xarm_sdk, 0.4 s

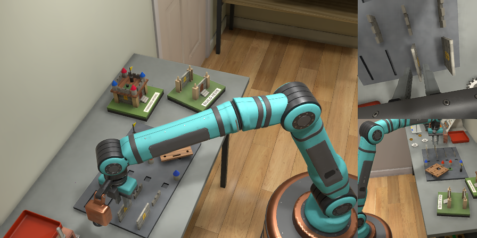R 810 275 85, 0 0 -100, -95 32 0, 22. Camera 491 995 1214, 11 -69 -71, -99 -12 -4
arm.set_servo_cartesian([809.8, 275.2, 85.0, -179.9, 0.1, -108.6])
arm.set_gripper_position(166)

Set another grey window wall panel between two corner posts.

arm.set_servo_cartesian([809.5, 273.4, 84.6, -179.9, 0.2, -108.6])
